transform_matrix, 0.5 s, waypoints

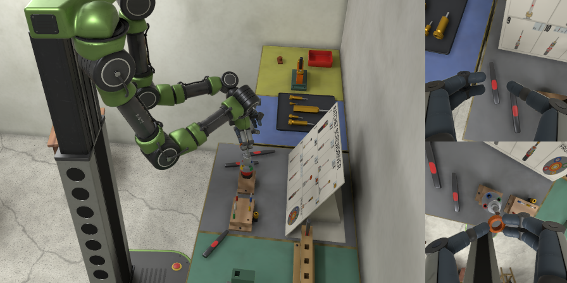R 456 85 1052, 9 -15 -98, 35 -92 18, 19, tips 0 -19 129, 12 17 131, -12 18 131. L 522 280 983, 57 0 -82, 0 -100 0, 32, tips 0 25 130, 12 -24 131, -12 -24 131. Base. Camera 424 -1361 2223, -4 78 -62, 100 4 -2
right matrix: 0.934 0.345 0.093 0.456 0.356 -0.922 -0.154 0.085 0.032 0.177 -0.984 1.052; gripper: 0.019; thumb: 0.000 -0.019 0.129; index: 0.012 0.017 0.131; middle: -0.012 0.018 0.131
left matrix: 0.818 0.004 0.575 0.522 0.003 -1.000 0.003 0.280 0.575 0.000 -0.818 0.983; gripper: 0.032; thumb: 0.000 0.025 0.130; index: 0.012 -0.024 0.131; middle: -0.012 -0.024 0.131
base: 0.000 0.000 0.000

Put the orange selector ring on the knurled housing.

right matrix: 0.941 0.335 0.056 0.471 0.339 -0.919 -0.202 0.085 -0.016 0.208 -0.978 1.052; gripper: 0.005; thumb: 0.000 -0.017 0.128; index: 0.012 0.015 0.130; middle: -0.012 0.015 0.129
left matrix: 0.818 0.004 0.575 0.522 0.003 -1.000 0.003 0.280 0.575 -0.001 -0.818 0.983
